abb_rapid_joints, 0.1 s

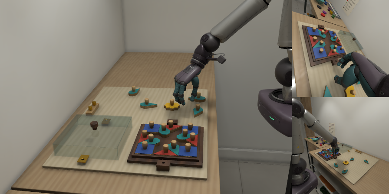R joints 23 8 8 125 54 28 -84, 454 -18 104, 1 0 -100, 90 43 1, 32, tips 15 23 124, 24 70 125, 6 71 126, -10 40 66, -22 39 59. Torso joints 643. Base. Camera 684 1126 626, -6 -92 -40, -100 8 -4
MoveAbsJ [22.7,7.8,7.9,124.6,53.6,27.9,-84.5], vmax, fine, tool0;
g_MoveTo 32.3;
Set_thumb [14.8,23.1,124.1];
Set_index [24.2,70.2,125.2];
Set_middle [5.9,70.6,125.5];
Set_ring [-9.7,40.5,65.9];
Set_little [-21.8,39.4,59.2];
Set_torso [643.0];
Set_base [0.0,0.0,0.0];

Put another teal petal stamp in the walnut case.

MoveAbsJ [30.9,6.8,4.0,128.1,56.4,35.8,-100.2], vmax, fine, tool0;
g_MoveTo 32.2;
Set_thumb [14.8,23.2,124.2];
Set_index [24.2,70.9,125.2];
Set_middle [5.8,70.9,125.5];
Set_ring [-9.7,40.0,65.9];
Set_little [-21.7,39.6,58.9];
Set_base [-0.1,0.1,0.0];
